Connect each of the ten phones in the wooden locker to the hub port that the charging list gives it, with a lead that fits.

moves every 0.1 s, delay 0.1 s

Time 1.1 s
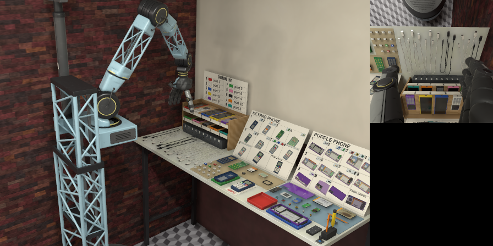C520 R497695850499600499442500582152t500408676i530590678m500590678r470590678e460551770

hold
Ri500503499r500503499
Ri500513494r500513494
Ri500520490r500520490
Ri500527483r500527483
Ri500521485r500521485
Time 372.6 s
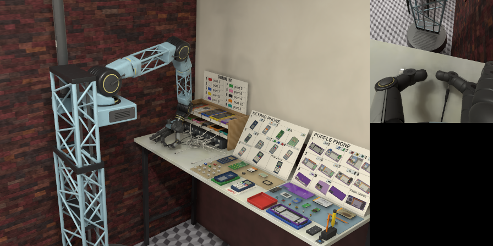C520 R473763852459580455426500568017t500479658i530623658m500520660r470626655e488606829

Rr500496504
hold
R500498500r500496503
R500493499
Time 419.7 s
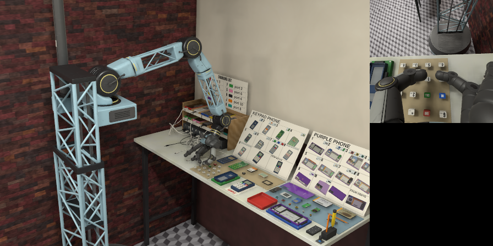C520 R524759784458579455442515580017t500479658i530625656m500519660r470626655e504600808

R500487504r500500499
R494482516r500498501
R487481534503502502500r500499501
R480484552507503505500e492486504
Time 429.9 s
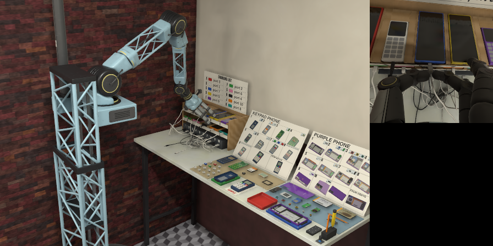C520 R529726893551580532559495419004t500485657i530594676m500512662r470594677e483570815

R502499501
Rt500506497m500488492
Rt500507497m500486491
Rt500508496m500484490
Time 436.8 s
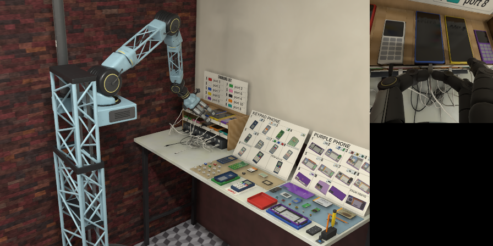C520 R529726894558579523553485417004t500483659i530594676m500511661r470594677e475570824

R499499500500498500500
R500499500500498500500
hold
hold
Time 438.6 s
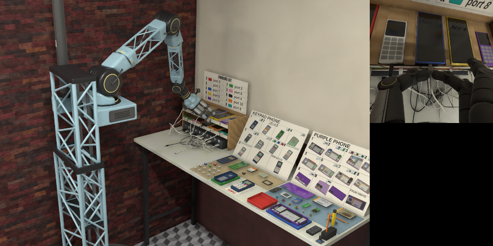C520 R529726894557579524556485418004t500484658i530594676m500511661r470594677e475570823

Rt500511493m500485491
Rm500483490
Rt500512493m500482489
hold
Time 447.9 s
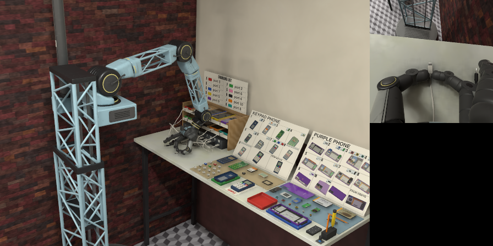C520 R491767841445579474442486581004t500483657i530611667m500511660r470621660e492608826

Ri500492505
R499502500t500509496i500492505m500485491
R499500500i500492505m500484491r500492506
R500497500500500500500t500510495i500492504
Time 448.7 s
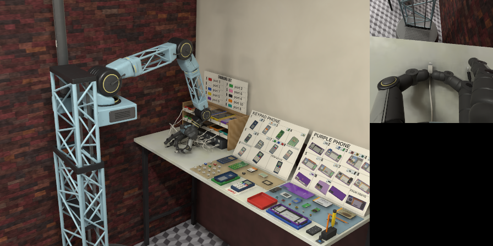C520 R491764841447581474442489581004t500483658i530596676m500511661r470611667e491605825

R497455501495501479500m500486492r500492505
R498453502494503476500t500510494m500484491r500492505e441438519
R499453501495505474500t500511494m500484490r500492504e442441512
R501455501497509472500r500494503e442444506
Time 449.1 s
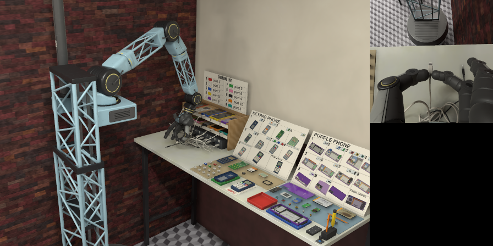C520 R491744841475591468447514583004t500483659i530594676m500510661r470600674e468577834

R502456501500511470500r500496502e439448504
R502460502503514470500r500496502e438456504
R503467503506517473500e442465504
R505472503509520475500e447473503
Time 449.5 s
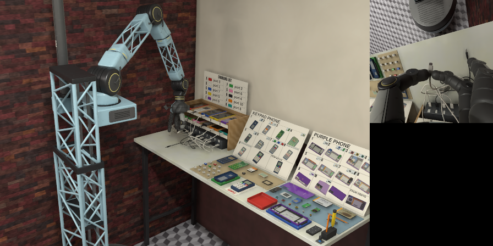C520 R493729842506596473473528592004t500483659i530594676m500510661r470595676e446558835

R508476504514525476500e449478502
R509478505520530476500
R511481506524535479500
R514484507527536483500
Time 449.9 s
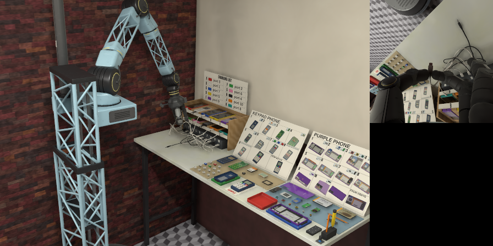C520 R497720844529595489518506598004t500483659i530594676m500510661r470595677e427551835

R518490507529537487500
R519494508530538491500
R519497510530537495500
R520499511530536498500
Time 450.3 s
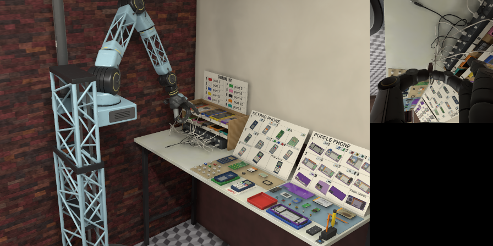C520 R503717848540591505558470576004t500483659i530594676m500510661r470595677e427549834

R521501510529535501500e547496479
R521502512528534503500e544500482
R521503514527532505500e542504484
R522506516527531507500e542507485
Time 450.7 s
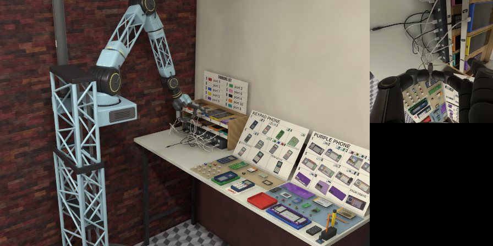C520 R512718853547586520585450518004t500483659i530594676m500510661r470595677e445548826

R524507515526531508500e546509482
R526508518526532509500e551512478
R529509520526532510500e554515475
R531511522525531511500
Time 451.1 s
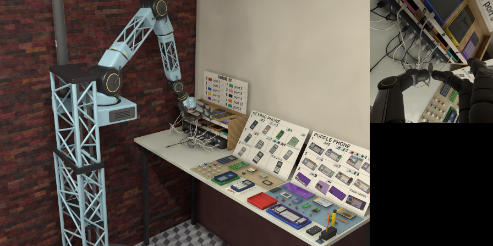C520 R521720859549583527586460469004t500483659i530594676m500510661r470595677e458551821

R532511522524530511500
R531511523521527511500
R529511522518523510500
R523509518513516507500
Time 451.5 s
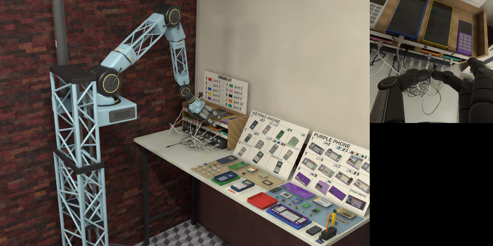C520 R533725868549581532568487428004t500483659i530594676m500510661r470595677e476559813

R515505511507508504500
R508500506
R504499503t500510494m500486492
R502500502t500507496m500490495r500499500
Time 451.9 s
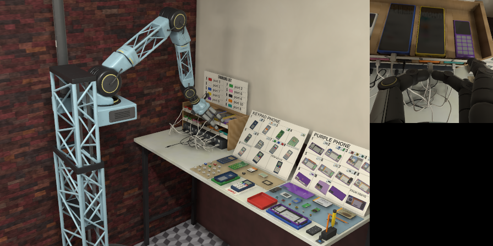C520 R539726873549580534561497420004t500483659i530594676m500510661r470595677e483564810

R502501502t500506496m500492496
hold
Rr500501500
hold
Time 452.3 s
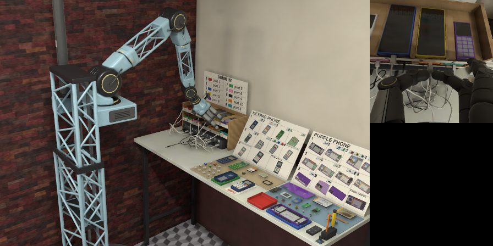C520 R540727873549580534561497421004t500483659i530594676m500511661r470594677e483564810

hold
R502499502500500499500
R504498504m500491495
R505499505500499499500
R504500504
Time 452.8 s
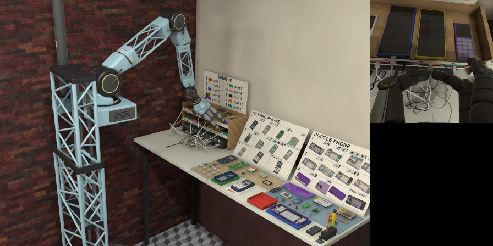C520 R541726874550580534561496421004t500483659i530594676m500511661r470595677e483565811

R503501502
R502500502
hold
R501499501t500507496m500489494
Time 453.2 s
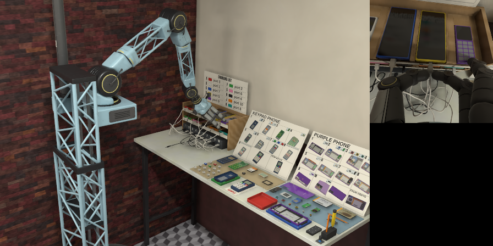C520 R542726875550579535561496421004t500483659i530594676m500511661r470595677e483565812

Rm500491495
R501499500t500506496
R501499500
R501498501
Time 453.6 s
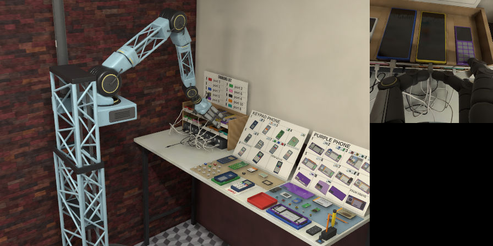C520 R542726875550580535561496421004t500483659i530594676m500511661r470595677e483565811

hold
R501499501
hold
R502500501
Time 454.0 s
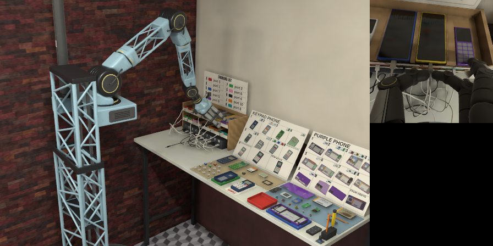C520 R543726876550580535561496421004t500483659i530594676m500511661r470595677e482565812

Rt500507496m500489493
Rt500508495i500501500m500487492
Rt500509495m500485491
Rt500510494m500484490
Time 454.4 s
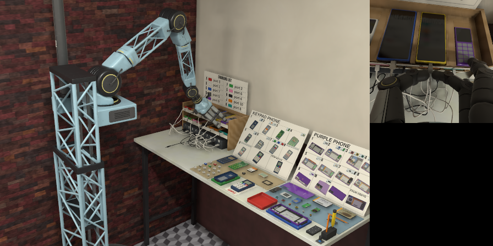C520 R543726876550580535561496421004t500483658i530595676m500511661r470595677e483565812

Rt500511494m500482489
Rt500515491m500477484r500500499
R501499501t500516490m500475483
R501499501500501500500m500475482
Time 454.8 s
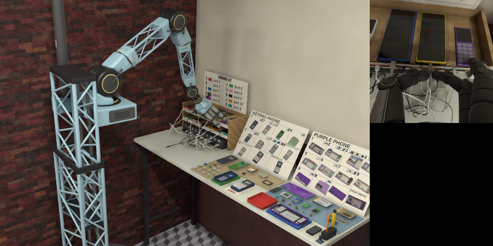C520 R543726876550580535562496421004t500483659i530595676m500511661r470594676e482565812

R503499502
R504500503
R505500503500501500500
R505499503
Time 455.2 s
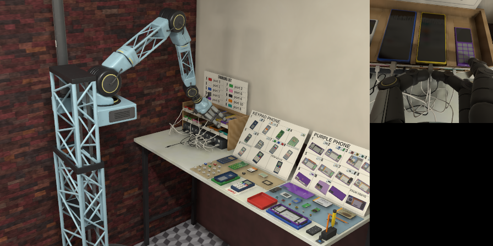C520 R543726876550580534561496421004t500483659i530595676m500511661r470594676e482565813

R506499504500501499500
R507500505
R507500505
R507500505
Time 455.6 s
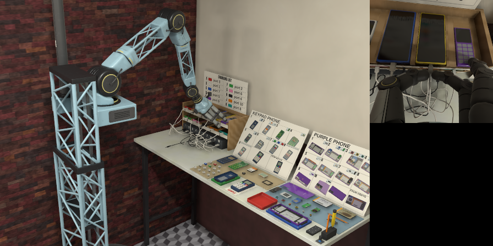C520 R544726876550580534560496420004t500483659i530595676m500511661r470594676e481565813

hold
hold
hold
R504500503
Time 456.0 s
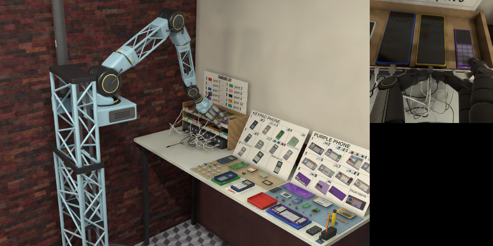C520 R544726877550580534560496420004t500483659i530595676m500511661r470594676e481566814

R504500504
R505500504
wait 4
R502500502
R500500500t500513492m500481488
Rt500505498m500493497
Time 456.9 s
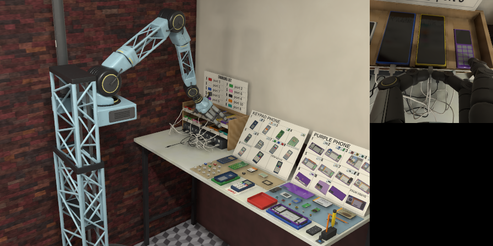C520 R544726877550580534560496420004t500483659i530595676m500511661r470594676e481566813

R500500500t500499500m500499500
R500500500m500501500
Rt500499500
Rt500498500m500502500
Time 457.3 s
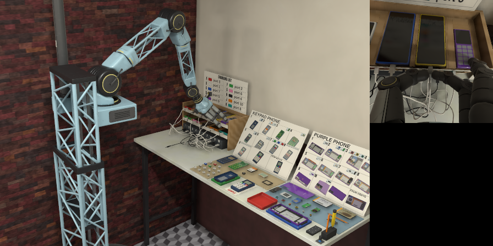C520 R544726877550579534560496420005t500483659i530595676m500511661r470594676e481566813

Rt500496500i500502499m500504500r500502499
Ri500511494m500506500r500511495
Rt500499499i500519489m500505499r500516491
Ri500519488r500520488
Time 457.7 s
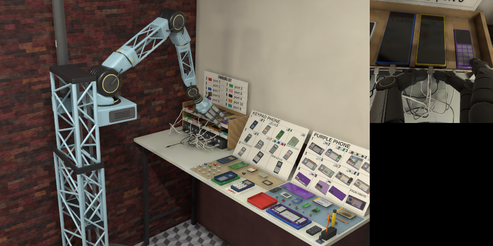C520 R544726877550579534560496420013t500479659i530605671m500516661r470604671e481566814

R499499499t500501499i500517488r500518488
R496497497t500497499i500511492m500504500r500513491
R493494494t500499500i500507494m500502500r500507494
R491494493t500496500i500503497m500504500r500503497
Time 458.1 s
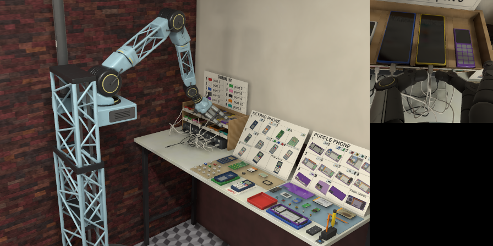C520 R543725876551579534560496420017t500479658i530622659m500519660r470622659e481564813

R491497493t500499500i500502498m500501500r500502498
R492499493t500496500m500504500
R493499494t500495500m500504500
R495499495t500496500
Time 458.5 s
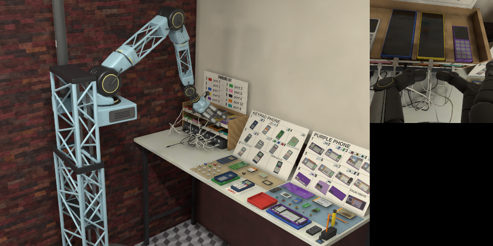C520 R539724873551579534560496420024t500475658i530625657m500523660r470624657e480562811

R498500498500499500500
hold
hold
hold
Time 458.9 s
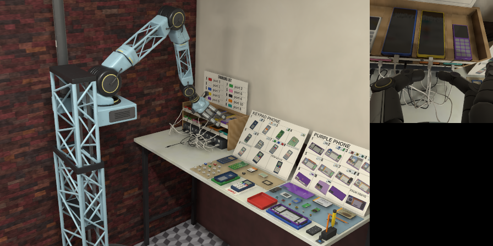C520 R539724873550579534561496421028t500473658i530625657m500525660r470624657e481562811

R498506500500503500500
R497514499500506501500
R496524499499507501500
R497529499499507500500t500501500m500499500
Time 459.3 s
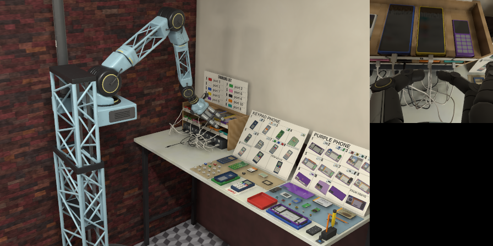C520 R538728872551580531556496417028t500473658i530625657m500525660r470624657e480565814

R499532500499508499500
R502530503500508499500t500503500m500498500
R504526506t500500501m500499500
R506522505t500503499i500497502m500495498r500498502
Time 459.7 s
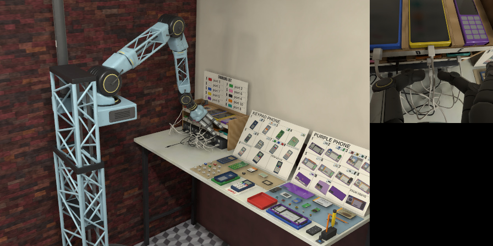C520 R538740873555580525548495412025t500475658i530625657m500523660r470624657e481576822

R507516505t500501500i500501500m500499500r500501500
R506510505500500500500t500504500m500496500
R503505504m500497501
R502502501t500500499m500499500
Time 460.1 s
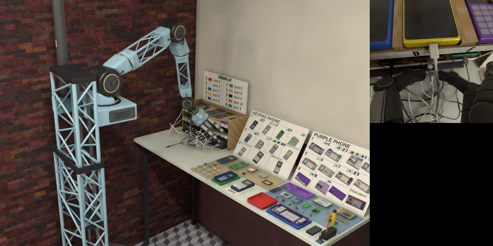C520 R541745875555580525548495412018t500477658i530625656m500519660r470624657e482581824

Rt500506497i500495504m500490495r500498502
Rt500500501i500499501m500499500r500501499
Rt500500501m500499500r500501499
Rt500505499i500497503m500493498r500498501
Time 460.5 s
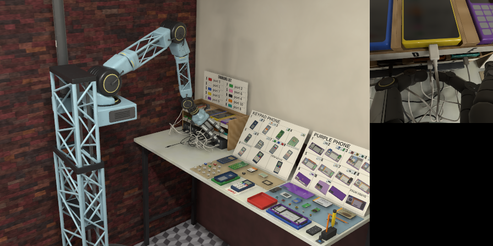C520 R541745875555580525548495412012t500479657i530623658m500515658r470623658e483581824

Rt500501500i500501499m500502501r500502498
Rt500501501
Rr500503497
R500500501t500502501m500499501r500503497
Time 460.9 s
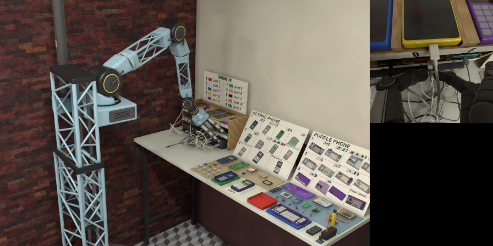C520 R541745875555580525548495412012t500481658i530624657m500516659r470622660e483581824

R501500502t500503499i500499501m500495499r500502498
R502500502t500502500i500501500m500500501r500505496
R503500502t500502499i500500501m500499499
R503500502t500501500m500501501
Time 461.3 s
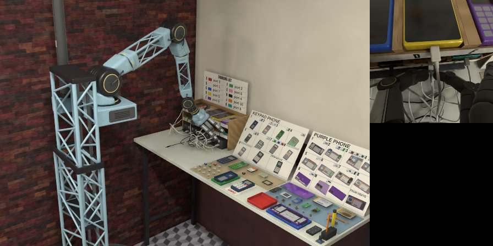C520 R542745876555580525548495412008t500483658i530625657m500515660r470623658e482582824

R503500502
R502501501i500501499
R502500501e496501504
R502500501
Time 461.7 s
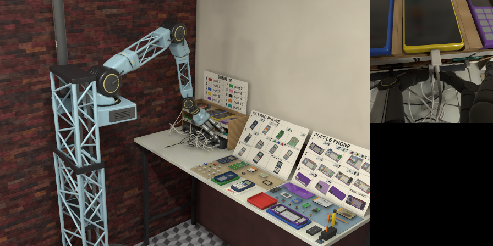C520 R543746876555580525548495412008t500483658i530624657m500515660r470625657e482582825

R502500502
R503500502
hold
R502500501m500499500
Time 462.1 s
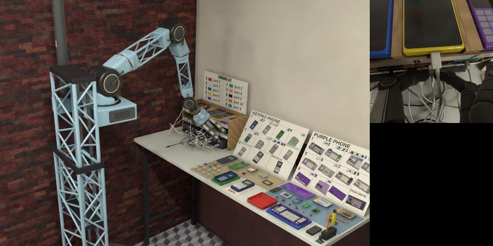C520 R543745877555580525548495412009t500483658i530624657m500515660r470625657e482582825

hold
hold
R500500500
R499500499t500502499m500496498
Rt500506497i500495504m500490495r500496503
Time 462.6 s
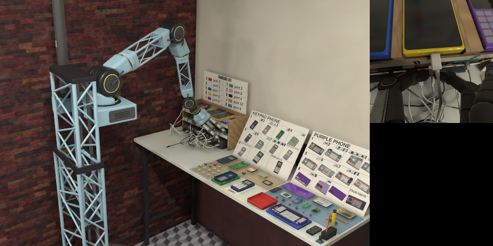C520 R543745877555580525548495412009t500483658i530624657m500515660r470625657e482582825

Rt500510494i500493506m500483490r500493506
Rt500511494i500492506m500482490r500493506
Ri500492506m500484491r500492506
Rt500509496i500492506m500488494r500492506
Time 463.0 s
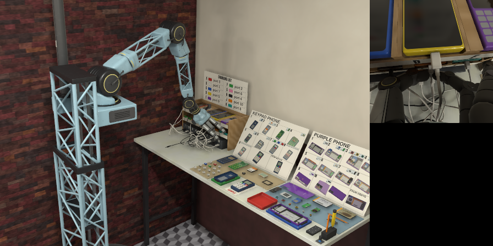C520 R543745877555580525548495412005t500484658i530617663m500512659r470618663e482582825

Rt500508496i500492505m500489494r500492506
Rt500507496i500492505m500490495r500492505
Rt500506497i500492505m500493496r500492505
Rt500503498i500492505m500496498r500493504
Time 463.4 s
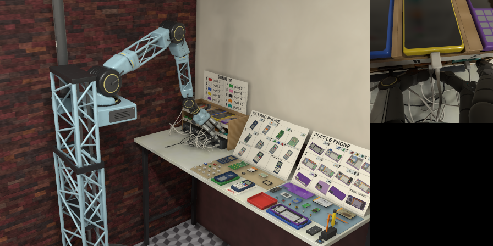C520 R543745877555580525548495412005t500484658i530608669m500513659r470610669e482582825

Rt500503499i500493504r500494503
Ri500497502r500497502
Rr500498501
Ri500501499
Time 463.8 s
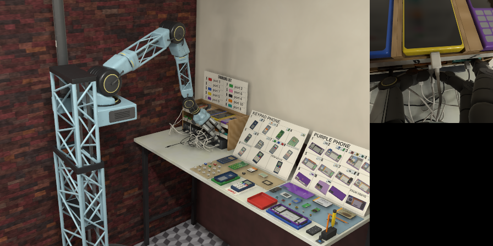C520 R543745877555580525548495412006t500484658i530601673m500513660r470602673e482582825

hold
R501500501
R502500502
Rt500504498
R503500502t500505498i500498501m500493497r500498501
R504500502t500505497i500496502m500492496r500496502
R504500503t500506497i500495503m500490496r500496502
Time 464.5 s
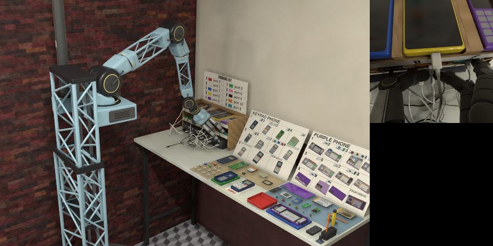C520 R543745877555580525548495412006t500484658i530601673m500514660r470601673e481582825

R504500503t500507497m500489495r500496502
R504500503t500508496i500495502m500487494r500496501
Ri500495502r500497501
Rm500488494r500498501
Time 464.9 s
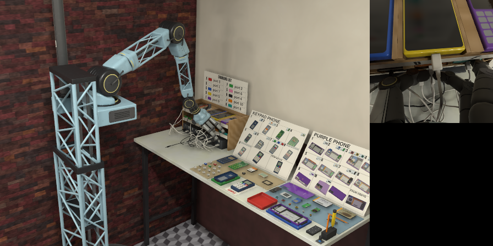C520 R543745877555580525547495412005t500484658i530599674m500513659r470596676e481582826

Rt500507496
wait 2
R500500499t500507497i500497502m500490495r500501500
R497500496t500504498i500505498m500494497r500511494
R494500494t500497500i500517490m500502500r500519489
